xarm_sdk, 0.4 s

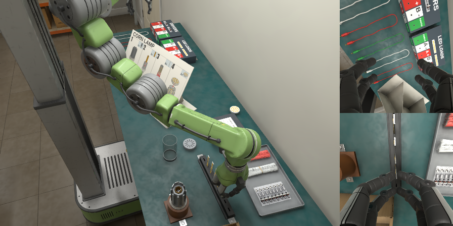R 398 -596 872, 0 0 -100, 100 -1 0, 0, tips 18 -8 146, 18 8 147, -18 7 147, -18 -7 147. L 370 436 1039, 8 -7 -99, 92 -39 10, 80, tips 18 48 147, 18 -48 147, -18 -48 147, -18 48 147. Base. Camera 100 -925 1656, 21 66 -72, 95 -31 -1
right.set_servo_cartesian([397.8, -596.1, 872.0, -180.0, -0.2, 89.5])
right.set_gripper_position(2)
right.move_thumb(18.4, -7.9, 146.5)
right.move_index(18.4, 8.4, 146.7)
right.move_middle(-18.4, 7.0, 147.2)
right.move_ring(-18.4, -6.9, 147.2)
left.set_servo_cartesian([369.9, 436.5, 1039.3, 174.5, 1.8, 67.1])
left.set_gripper_position(539)
left.move_thumb(18.4, 48.3, 147.0)
left.move_index(18.4, -47.6, 146.9)
left.move_middle(-18.4, -47.6, 146.9)
left.move_ring(-18.4, 47.6, 146.9)
base.move(0.0, 0.0, 0.0)

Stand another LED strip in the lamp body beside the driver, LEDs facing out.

right.set_servo_cartesian([397.9, -596.7, 888.5, -179.9, -0.2, 89.5])
right.set_gripper_position(0)
right.move_thumb(18.4, 8.7, 136.9)
right.move_index(18.4, -16.1, 132.3)
right.move_middle(-18.4, -17.7, 132.0)
right.move_ring(-18.4, 17.7, 132.0)
left.set_servo_cartesian([369.9, 436.2, 1039.4, 174.6, 1.7, 67.1])
left.set_gripper_position(541)
left.move_thumb(18.4, 48.5, 147.0)
left.move_index(18.4, -48.4, 146.9)
left.move_middle(-18.4, -48.4, 146.9)
left.move_ring(-18.4, 48.4, 146.9)
base.move(0.2, -0.1, 0.0)
